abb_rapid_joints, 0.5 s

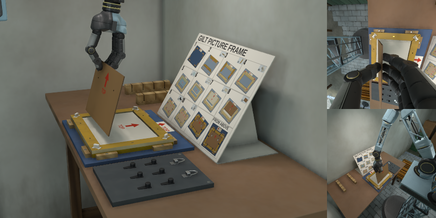R joints 4 41 13 129 -19 22 30, 485 64 222, -19 0 -98, 98 -8 -19, 0, tips 0 -12 176, 30 7 178, 0 8 178, -30 10 178. Torso joints 820. Base. Camera 26 -1308 538, 42 85 -31, 90 -45 0
MoveAbsJ [3.7,41.2,12.9,129.3,-18.9,22.3,29.7], vmax, fine, tool0;
g_MoveTo 0.0;
Set_thumb [0.0,-12.0,175.6];
Set_index [30.3,7.2,178.0];
Set_middle [0.0,8.4,178.0];
Set_ring [-30.3,9.8,177.6];
Set_torso [819.9];
Set_base [0.0,0.0,0.0];

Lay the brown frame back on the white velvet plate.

MoveAbsJ [3.4,41.4,12.4,129.2,-19.1,22.4,29.8], vmax, fine, tool0;
g_MoveTo 0.5;
Set_thumb [0.0,8.2,165.7];
Set_index [30.3,-2.7,174.0];
Set_middle [0.0,-5.0,172.1];
Set_ring [-30.3,-0.5,173.0];
